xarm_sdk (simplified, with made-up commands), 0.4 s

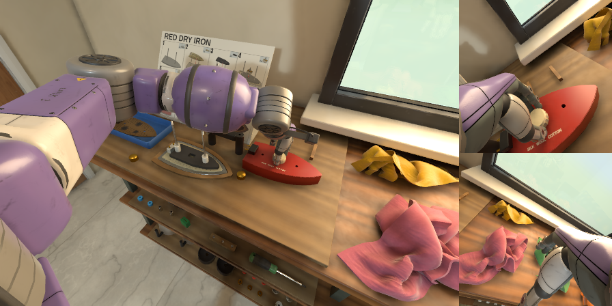R 462 -202 218, 0 0 -100, 100 0 0, 96, tips 15 -12 123, 21 106 124, 4 106 125, -13 107 122. L 577 218 65, 0 0 -100, -97 -22 0, 31, tips 15 -23 125, 24 -68 126, 6 -70 126, -10 -40 66. Base. Head 41 43. Camera 175 54 458, 55 48 -68, 65 -76 0
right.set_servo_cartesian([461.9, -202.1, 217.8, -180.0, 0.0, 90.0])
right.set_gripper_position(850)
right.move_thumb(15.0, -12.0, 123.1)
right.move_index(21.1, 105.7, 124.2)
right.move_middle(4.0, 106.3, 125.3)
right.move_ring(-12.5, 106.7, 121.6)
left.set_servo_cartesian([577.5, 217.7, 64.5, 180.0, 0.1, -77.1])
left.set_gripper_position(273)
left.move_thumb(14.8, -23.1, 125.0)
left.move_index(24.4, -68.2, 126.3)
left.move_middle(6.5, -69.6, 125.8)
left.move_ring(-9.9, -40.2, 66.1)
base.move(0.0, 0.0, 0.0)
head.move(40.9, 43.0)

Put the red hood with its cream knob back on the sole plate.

right.set_servo_cartesian([462.1, -202.3, 217.8, -179.9, 0.0, 90.0])
left.set_servo_cartesian([577.1, 217.8, 63.5, 179.9, 0.1, -77.1])
left.set_gripper_position(116)
left.move_thumb(17.7, -52.1, 115.5)
left.move_index(21.9, -54.7, 121.7)
left.move_middle(5.5, -58.2, 121.0)
left.move_ring(-9.9, -40.2, 63.1)
head.move(40.8, 43.0)
